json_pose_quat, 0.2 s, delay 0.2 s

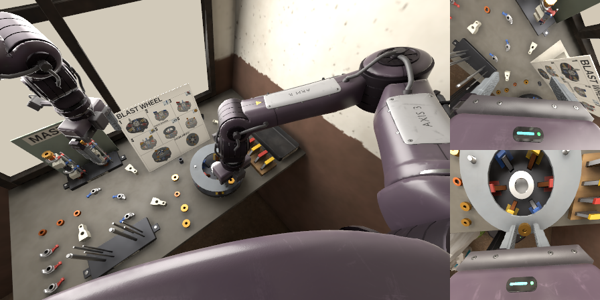R 382 -91 906, 0 0 -100, 41 -91 0, 36. L 511 257 1050, 0 0 -100, 94 -34 0, 110. Base. Camera 126 -14 1478, 55 -12 -83, -21 -98 0
{"right": {"position": [0.382, -0.091, 0.906], "rotation": [0.000, 0.978, 0.209, 0.000], "gripper": 0.036}, "left": {"position": [0.511, 0.257, 1.050], "rotation": [0.001, 0.819, 0.574, 0.001], "gripper": 0.110}, "base": [0.000, 0.000, 0.000]}

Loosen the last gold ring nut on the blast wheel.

{"right": {"position": [0.382, -0.090, 0.907], "rotation": [0.001, 0.978, 0.209, -0.001], "gripper": 0.000}}
